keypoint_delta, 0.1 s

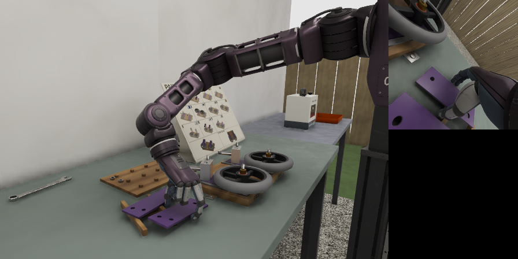R -25 287 535, -12 99 -7, 83 6 -56, 61, tips 13 2 105, 20 76 106, 5 76 105, -8 34 55, -18 33 50. Base. Camera 307, 0 21 98, 100 -1 0

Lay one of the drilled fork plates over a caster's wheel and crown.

R500502500496499502504500497t500500500i500500500m500500500r500500500l500500500 B500500500
